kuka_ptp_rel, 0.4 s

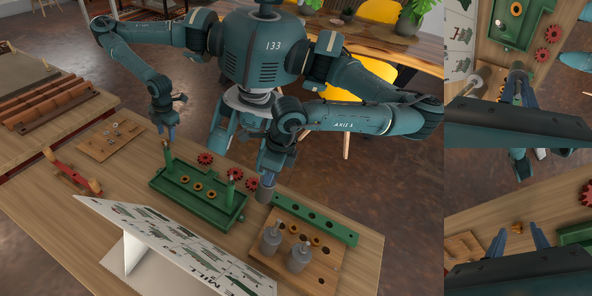R joints 95 66 -114 137 -103 77 -92, 297 -241 850, 0 -3 -100, 27 96 -3, 49. L joints 96 45 -90 109 95 -92 -28, 431 169 968, 1 0 -100, -100 5 -1, 16. Torso joints 358. Base. Camera 846 181 1475, -66 -24 -72, -38 92 5

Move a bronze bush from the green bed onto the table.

R: PTP_REL {A1 -0.56, A2 -5.62, A3 1.41, A4 -0.61, A5 0.70, A6 5.58, A7 35.43}
L: PTP_REL {A1 -0.05, A2 0.02, A3 -0.03, A4 0.04, A5 -0.06, A6 0.06, A7 0.02}
L: GRIP(0.0)
